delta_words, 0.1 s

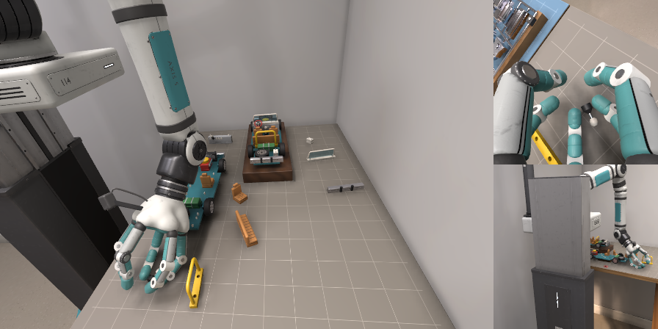R -230 375 233, -32 64 -69, 27 77 58, 43, tips 0 -31 146, 29 -10 146, 18 22 145, -18 23 145, -29 -9 146. Base. Camera 406, -6 55 84, 99 11 0

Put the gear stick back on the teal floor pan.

R down 2 away 1 tipaway 0 close 2t500501500i498501499m499501500r502500500l502500499
